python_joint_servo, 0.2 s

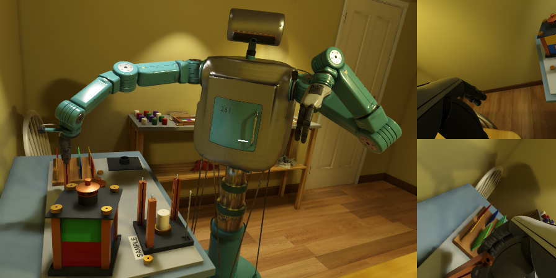R joints 89 39 -115 48 82 -94 141, 500 -497 939, 0 0 -100, -64 -77 0, 18, tips 16 30 124, 24 64 125, 6 62 126. L joints 55 57 -14 139 69 -115 53, 379 285 1188, 0 0 -100, -100 0 0, 96, tips 15 12 123, 21 -106 124, 4 -106 125. Torso joints 378. Base. Camera 1226 361 1384, -88 -37 -29, -42 90 11
right.servo_j([1.547, 0.673, -2.012, 0.832, 1.434, -1.643, 2.455])
right.gripper.move(0.018)
right.move_thumb(0.016, 0.030, 0.124)
right.move_index(0.024, 0.064, 0.125)
right.move_middle(0.006, 0.062, 0.126)
left.servo_j([0.962, 0.989, -0.252, 2.428, 1.202, -2.006, 0.920])
left.gripper.move(0.096)
left.move_thumb(0.015, 0.012, 0.123)
left.move_index(0.021, -0.106, 0.124)
left.move_middle(0.004, -0.106, 0.125)
torso.move(0.378)
base.move(0.000, 0.000, 0.000)

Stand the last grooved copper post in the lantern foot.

right.servo_j([1.547, 0.673, -2.012, 0.833, 1.434, -1.643, 2.455])
right.gripper.move(0.016)
right.move_thumb(0.015, 0.030, 0.124)
right.move_index(0.024, 0.059, 0.125)
right.move_middle(0.006, 0.062, 0.125)
